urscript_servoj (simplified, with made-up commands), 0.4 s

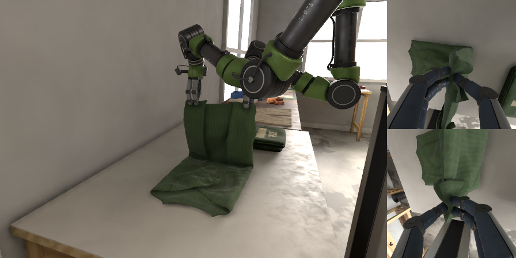R joints 6 -15 134 65 -109 113, 338 -104 267, -1 34 -94, 0 -94 -34, 1, tips 0 -14 145, 12 5 145, -12 5 145. L joints -32 29 87 27 -97 130, 539 -101 267, 0 13 -99, 0 -99 -13, 1, tips 0 10 143, 12 -9 146, -12 -7 146. Torso joints 751. Base. Camera 202 801 431, 34 -90 -27, -93 -36 2
right: servoj([0.1074, -0.2594, 2.3357, 1.1422, -1.9056, 1.9755])
right: rq_move(252)
right: set_thumb([0.000, -0.014, 0.145])
right: set_index([0.012, 0.005, 0.145])
right: set_middle([-0.012, 0.005, 0.145])
left: servoj([-0.5597, 0.5017, 1.5229, 0.4684, -1.6856, 2.2673])
left: rq_move(253)
left: set_thumb([0.000, 0.010, 0.143])
left: set_index([0.012, -0.009, 0.146])
left: set_middle([-0.012, -0.007, 0.146])
set_torso([0.751])
set_base([0.000, 0.000, 0.0000])

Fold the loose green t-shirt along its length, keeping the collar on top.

right: servoj([0.1209, -0.2599, 2.3324, 1.1524, -1.9118, 1.9683])
right: rq_move(255)
right: set_thumb([0.000, 0.018, 0.125])
right: set_index([0.012, -0.019, 0.132])
right: set_middle([-0.012, -0.019, 0.132])
left: servoj([-0.5643, 0.5053, 1.5164, 0.4645, -1.6828, 2.2691])
left: rq_move(255)
left: set_thumb([0.000, -0.018, 0.125])
left: set_index([0.012, 0.017, 0.132])
left: set_middle([-0.012, 0.019, 0.132])
set_base([0.000, 0.024, 0.0001])
